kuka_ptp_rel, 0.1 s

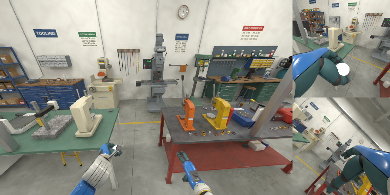R joints -23 28 -19 132 -23 -29 42, 456 -192 1183, 65 7 -76, 76 9 65, 96, tips 15 -12 123, 21 106 124, 4 106 125. L joints 4 27 -25 135 -13 -86 104, 511 170 1244, 58 -40 -71, -57 -82 0, 43, tips 15 -17 124, 22 -73 125, 3 -76 125. Torso joints 931. Base. Head 0 26. Camera 137 0 1754, 90 0 -43, 0 -100 0

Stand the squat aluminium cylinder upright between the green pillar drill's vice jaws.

R: PTP_REL {A1 -0.20, A2 -0.02, A3 0.02, A4 0.16, A5 -0.10, A6 0.07, A7 0.00}
L: PTP_REL {A1 -0.12, A2 0.03, A3 -0.03, A4 0.22, A5 -0.08, A6 -0.06, A7 0.01}
L: GRIP(27.9)
SET_base({forward 12.5, left 0.0, turn_left 0.07})
